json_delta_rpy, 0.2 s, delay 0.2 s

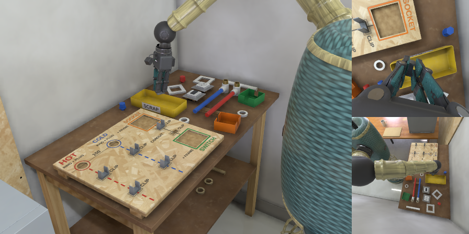R 795 -245 127, 9 11 -99, 84 -55 1, 15. Base. Camera 10 809 739, 48 -72 -50, -84 -54 -3

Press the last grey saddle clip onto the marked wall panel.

{"arm": {"position": {"x": -35.9, "y": 30.5, "z": 0.1}, "rotation": {"roll": 0.3, "pitch": 0.1, "yaw": 6.7}, "grip": 0.00}}
